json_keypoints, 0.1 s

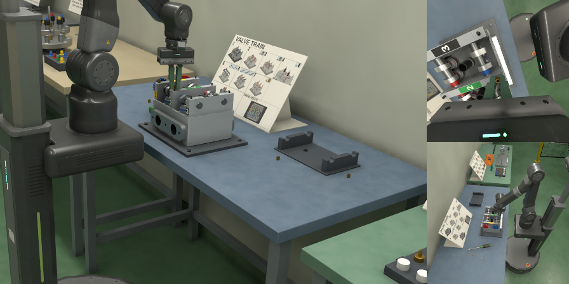R 335 -21 188, -1 0 -100, -96 29 1, 9. Base. Camera -647 -1530 695, 57 74 -36, 81 -59 5
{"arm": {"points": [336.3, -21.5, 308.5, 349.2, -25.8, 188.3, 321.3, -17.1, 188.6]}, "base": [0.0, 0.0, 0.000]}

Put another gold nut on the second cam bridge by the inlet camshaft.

{"arm": {"points": [335.6, -22.0, 307.8, 354.5, -32.6, 187.7, 316.0, -10.7, 187.9]}, "base": [0.1, 0.2, 0.000]}
